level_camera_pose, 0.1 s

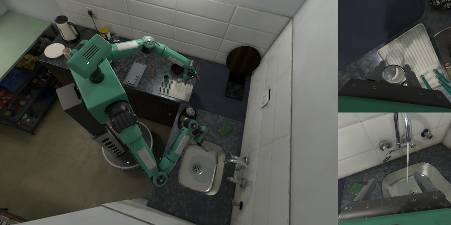R 321 1136 307, 71 57 -42, -51 0 -86, 100. L 220 1272 897, 1 100 0, -86 1 -50, 52. Base. Camera 2223, 3 91 42, 100 -4 0
R580784327571557458449500414100 L555818474501600500414501450052 B500500500

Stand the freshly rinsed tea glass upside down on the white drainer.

L555823474501600500414501450042
